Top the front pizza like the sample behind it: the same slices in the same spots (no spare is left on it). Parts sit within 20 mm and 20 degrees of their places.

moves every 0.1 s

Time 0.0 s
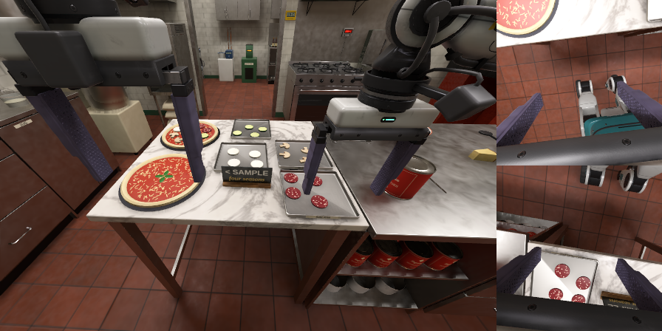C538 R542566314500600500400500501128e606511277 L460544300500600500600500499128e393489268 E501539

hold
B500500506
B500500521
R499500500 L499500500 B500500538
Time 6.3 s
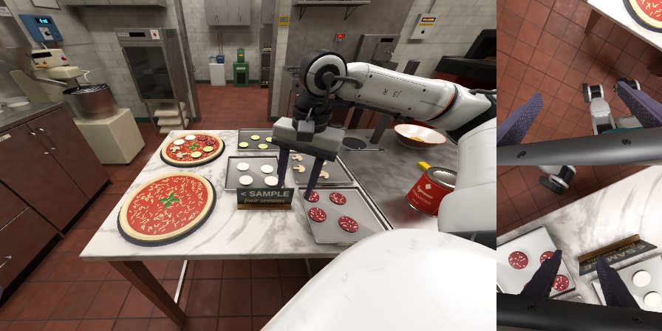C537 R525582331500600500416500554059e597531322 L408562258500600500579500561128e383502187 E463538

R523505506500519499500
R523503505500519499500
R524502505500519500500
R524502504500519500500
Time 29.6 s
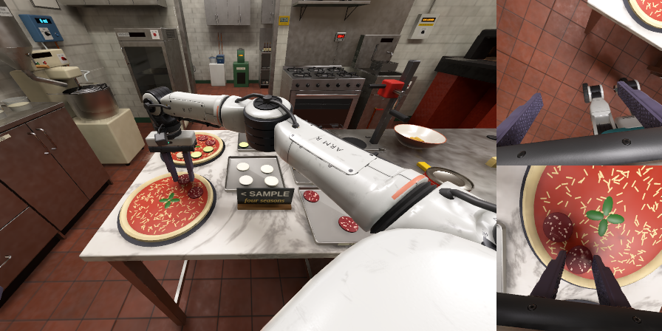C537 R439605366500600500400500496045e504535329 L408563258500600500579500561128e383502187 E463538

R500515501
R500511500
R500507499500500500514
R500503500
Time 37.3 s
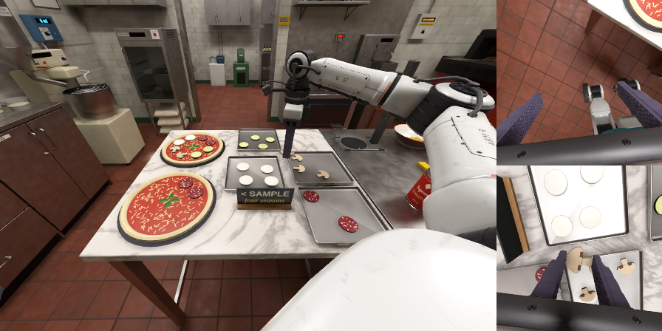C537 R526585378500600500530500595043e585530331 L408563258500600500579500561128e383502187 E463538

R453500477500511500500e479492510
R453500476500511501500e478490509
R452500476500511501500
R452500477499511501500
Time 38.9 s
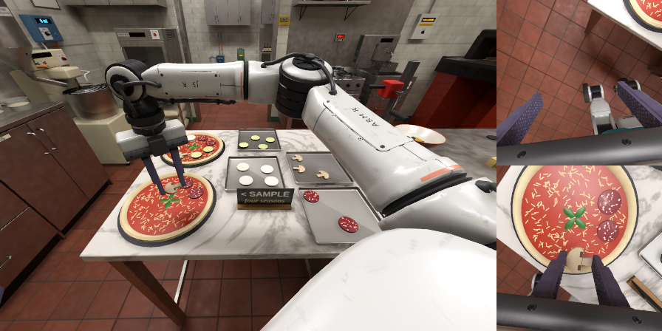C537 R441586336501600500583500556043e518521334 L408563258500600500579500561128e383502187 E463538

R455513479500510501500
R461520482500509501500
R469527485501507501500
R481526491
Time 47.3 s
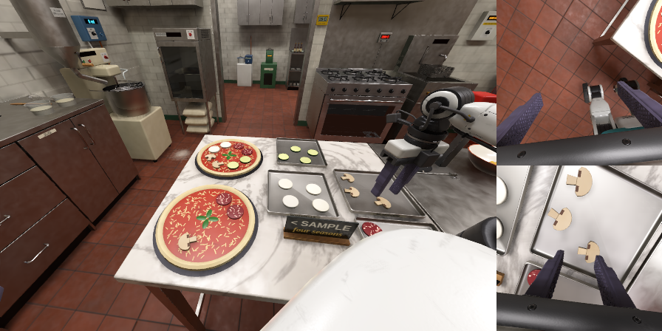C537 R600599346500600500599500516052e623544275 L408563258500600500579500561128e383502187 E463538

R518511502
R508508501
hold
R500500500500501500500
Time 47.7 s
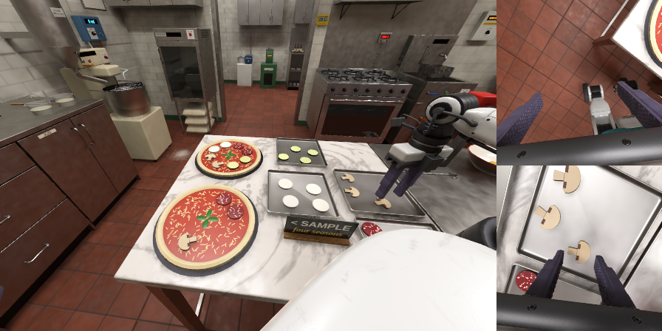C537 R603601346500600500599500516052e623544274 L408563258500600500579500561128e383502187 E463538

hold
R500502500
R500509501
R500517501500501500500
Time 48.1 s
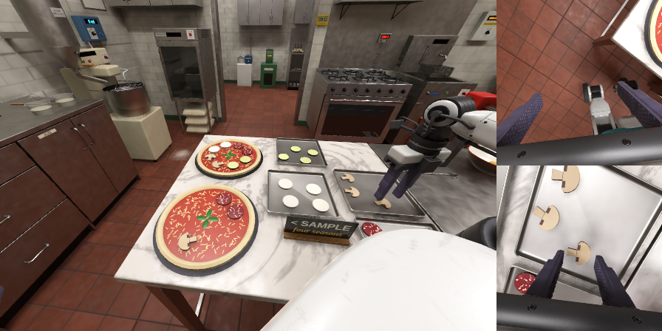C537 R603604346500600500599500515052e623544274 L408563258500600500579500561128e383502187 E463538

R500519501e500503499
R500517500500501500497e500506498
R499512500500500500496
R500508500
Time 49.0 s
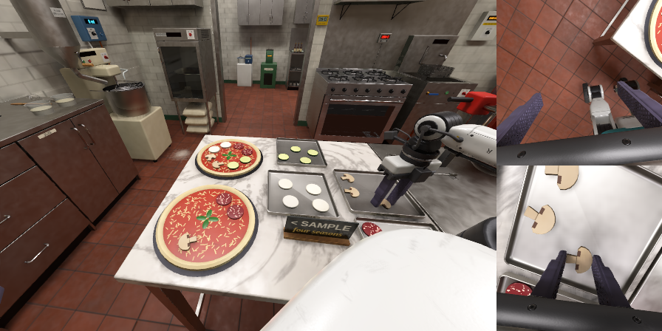C537 R603611346500600500599500514044e623545274 L408563258500600500579500561128e383502187 E463538

hold
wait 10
R500489500
R499476500
R491466498500498500500
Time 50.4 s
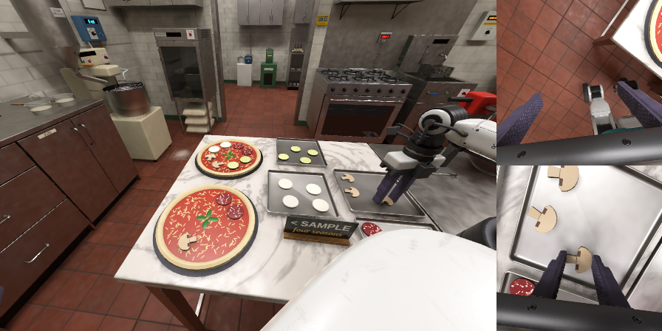C537 R603606346500600500599500514044e623544274 L408563258500600500579500561128e383502187 E463538

R482460497500495500500e500487506
R469462496500492499500e499478509 Le500500500
R457470494500490500500e497476513
R450479493499488500500e496485519
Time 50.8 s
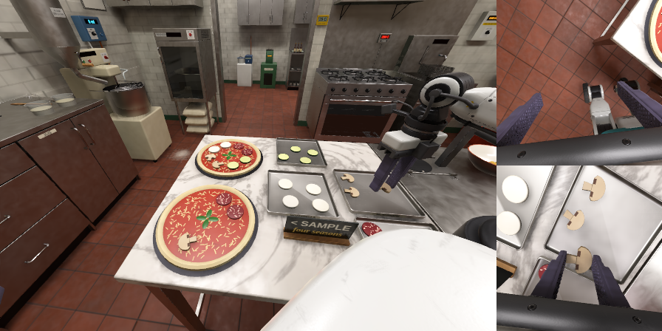C537 R590590344500600501597500525044e623536277 L408563258500600500579500561128e383502187 E463538

R447486493499487500500
R446492493500487501500
R445495493500487501500
R445497497499486501500
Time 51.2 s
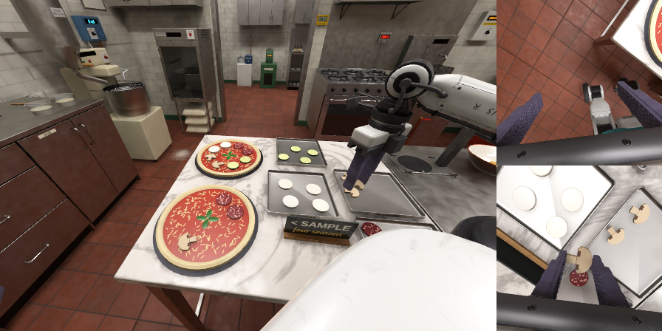C537 R566586341501600501590499544044e619535291 L408563258500600500579500561128e383502188 E463538

R445499501499486501500
R445500502500487500500
R445500500500487500500
R445500496500487501500
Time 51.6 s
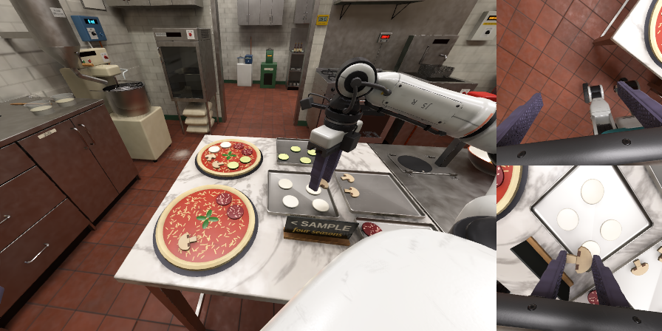C537 R541585341501600500578499562044e607538312 L408563258500600500579500561128e383502187 E463538

R446500492500487501500
R447500487500487501500e459504537 Le500500499
R447500485500487501500e456501534
R447500485500487501500e452500531
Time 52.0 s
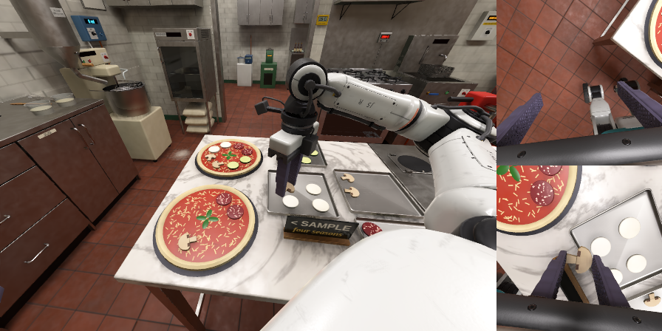C537 R517585336500600500564499577044e589540329 L408563258500600500579500561128e383502187 E463538

R447500486500487501500
R446500489500486501500e447498523
R446500491500486500500e447491517 Le500500500
R445500492500487501500e450485512
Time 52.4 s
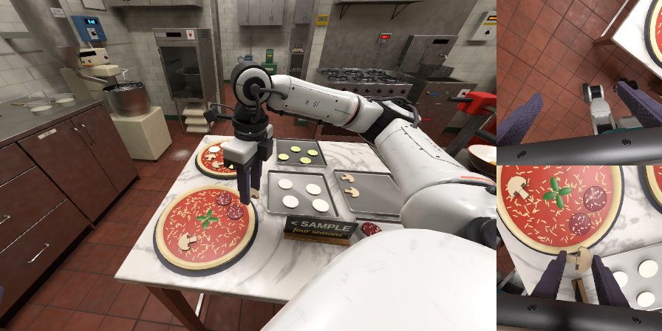C537 R493585330501600500547499589044e565539340 L408563258500600500579500561128e383502187 E463538

R445500493500487501500e448486507
R445501493500486501500
R445503493500486501500
R446506493500487501500
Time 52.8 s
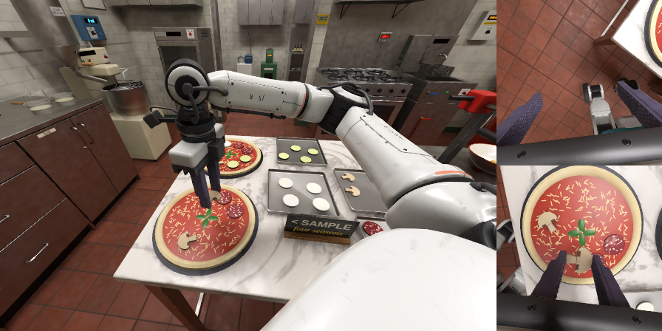C537 R469585327501600500527500596044e540534341 L408562258500600500579500561128e384502187 E463538

R448512493500487501500
R454521495500488501500
R462528496500491501500
R477528498500495501500
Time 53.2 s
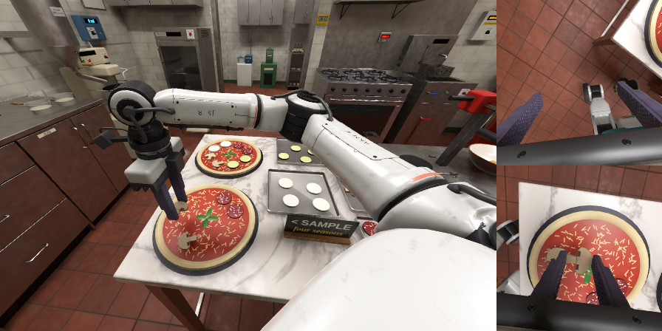C537 R449593324501600500510500599044e521537337 L408562258500600500579500561128e384502187 E463538

R490523499500497502500
R497513501
R500505501
hold
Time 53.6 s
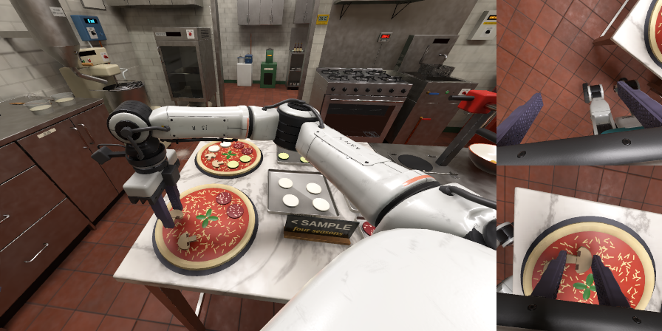C537 R446600323500600500507500600044e519540337 L408562258500600500579500561128e383502187 E463538

hold
R500507500
R500515500
R500517501
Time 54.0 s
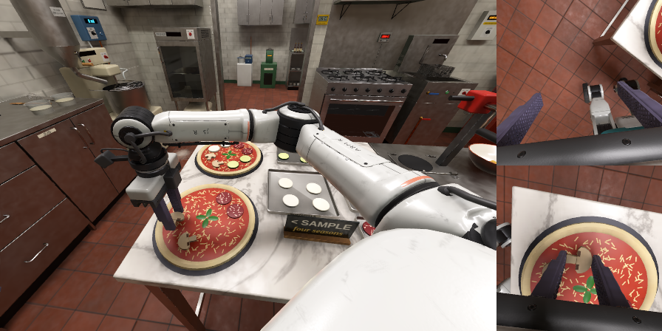C537 R446603324500600500507500600044e520542337 L408562258500600500579500561128e383502187 E463538

R500515501
R500511500
R500507500501499500509
hold
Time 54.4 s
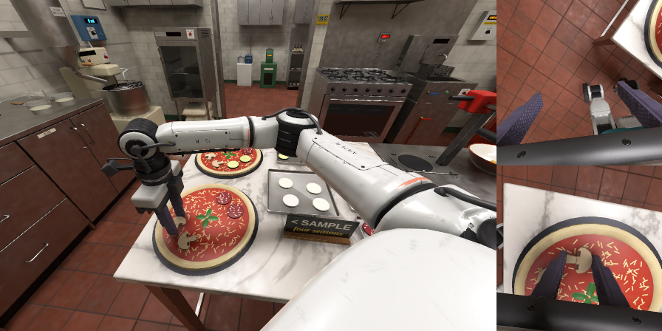C537 R446608324500600500507500600044e520544337 L408562258500600500579500561128e383502187 E463538

R500501499500500500500
hold
hold
hold
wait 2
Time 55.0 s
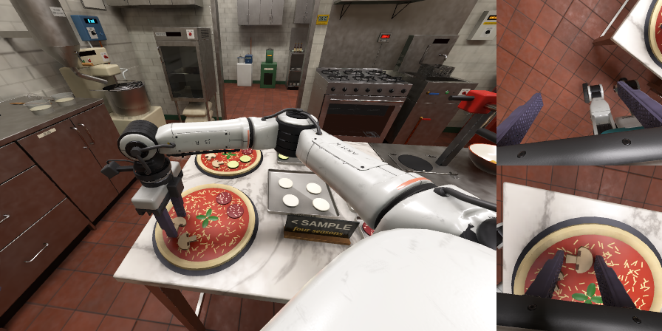C537 R446608324500600500507500600053e520544337 L408562258500600500579500561128e383502187 E463538

R500490501500500500505
R502480502
R511475510500501500500
R520476520
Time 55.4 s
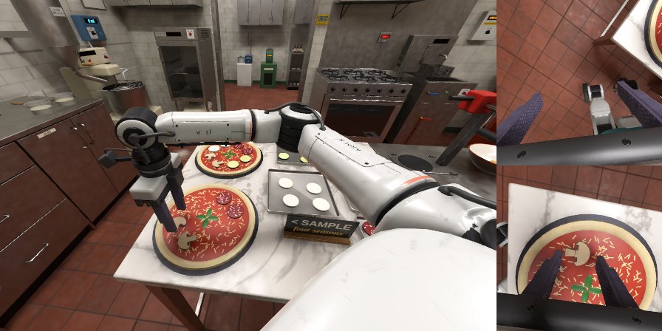C537 R448601326500600501508499600058e522541338 L408562258500600500579500561128e384502187 E463538

R529484528499502500500
R535493533500502499494
R537499535500502499500
R536500536500502500500
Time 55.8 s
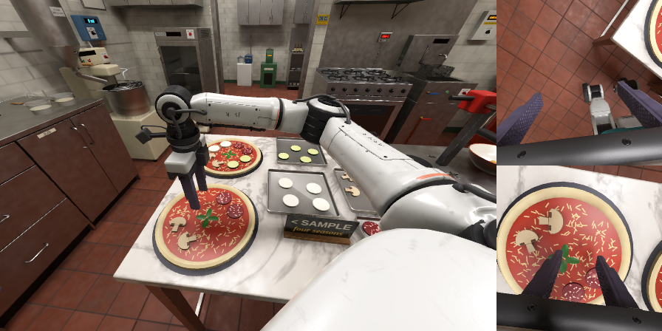C537 R462597340500600500510500599058e537539341 L408562258500600500579500561128e383502187 E463538

R536500536500502500500
R537500536500502500500
R537500536500503499500
R536500536
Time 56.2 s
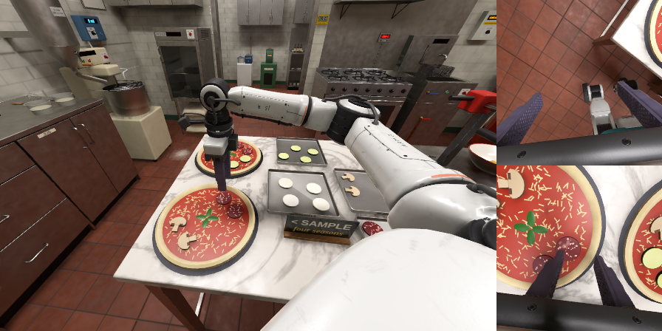C537 R478597356500600500514500599052e552540342 L408562258500600500579500561128e383502187 E463538

R536500536501502500500
R537500536501502500500
R537500536500502500500
R536500535500503499500
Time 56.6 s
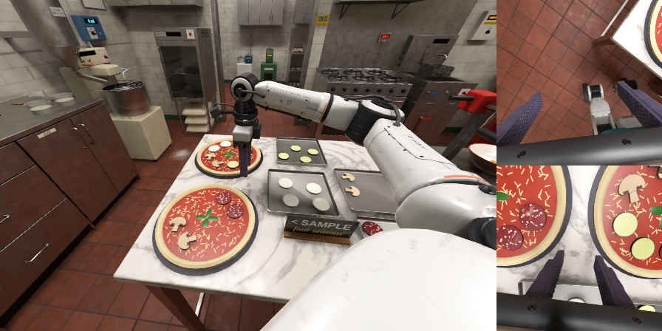C537 R495597372499600500517500599052e562540340 L408562258500600500579500561128e383502187 E463538

R536500535
R536500536501502500500
R537500536501502500500
R537500536500502500500
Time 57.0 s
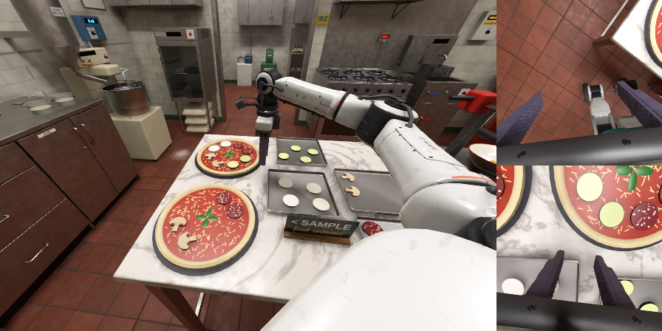C537 R509597386500600500520500598052e567540339 L408562258500600500579500561128e383502187 E463538

R536500536500503500500
R535500535
R534501534501502499500
R530503530501502499500
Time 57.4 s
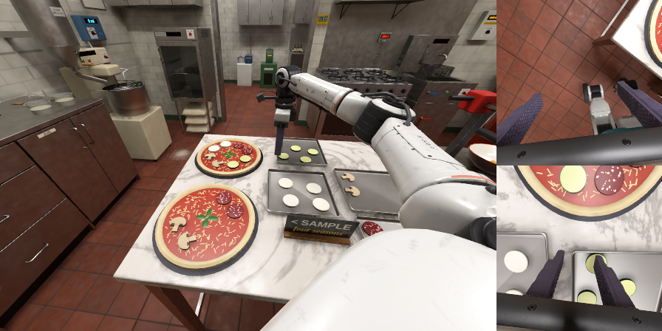C537 R527597404499600499524501597052e564539340 L408562258500600500579500561128e383502187 E463538

R521507522
R512510513
R505508506
R501503502
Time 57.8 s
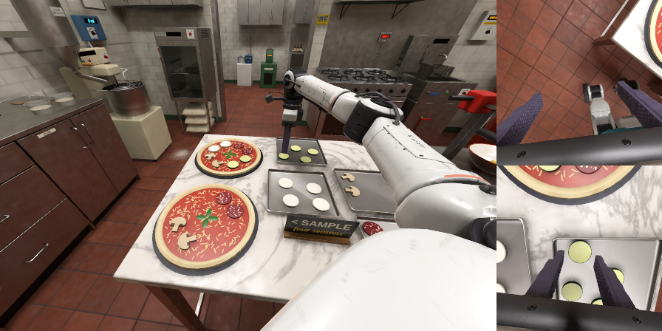C537 R534600410500600499524501597052e560539340 L408562258500600500579500561128e383502187 E463538

R500500500501501500500
R500500500
hold
R499501500
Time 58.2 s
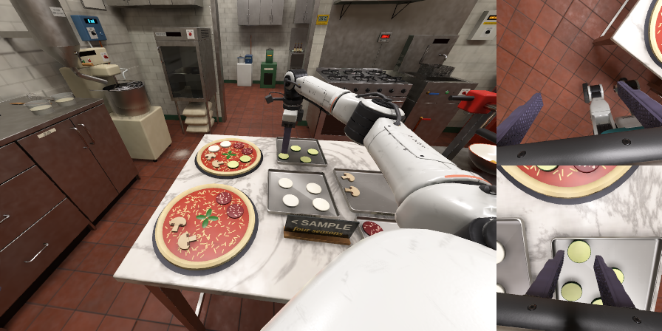C537 R534600410500600500525500597052e561540340 L408562258500600500579500561128e383502187 E463538

R500509500
R501517500
R501519500
R500517500500500500497
